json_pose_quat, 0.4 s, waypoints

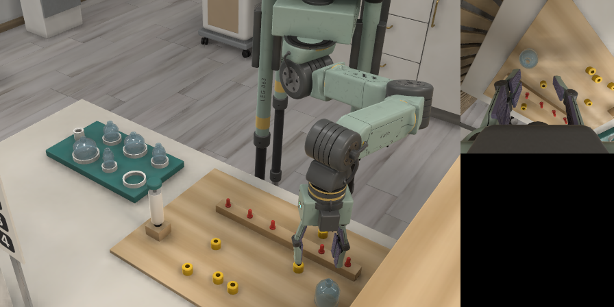R 800 130 113, 0 -1 -100, 34 -94 1, 60. Camera 1576 190 883, -78 -23 -58, -28 96 0
{"arm": {"position": [0.800, 0.130, 0.113], "rotation": [0.004, 0.985, 0.173, -0.003], "gripper": 0.060}}

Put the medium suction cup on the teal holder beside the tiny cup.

{"arm": {"position": [0.817, 0.160, 0.096], "rotation": [0.001, 0.985, 0.174, 0.002]}}
